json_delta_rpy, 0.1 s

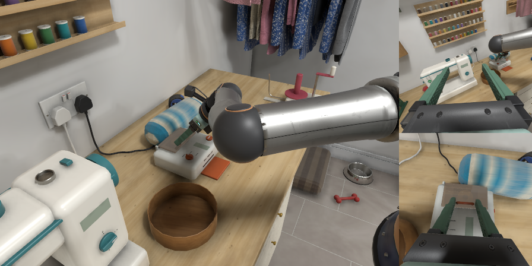R 372 -627 82, 45 -45 -77, -71 -70 -1, 48. L 395 -1 361, 45 -89 -7, -88 -43 -18, 80. Camera 482 57 580, -19 -80 -57, -97 25 -3

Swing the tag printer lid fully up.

{"right": {"grip": 0.56}}
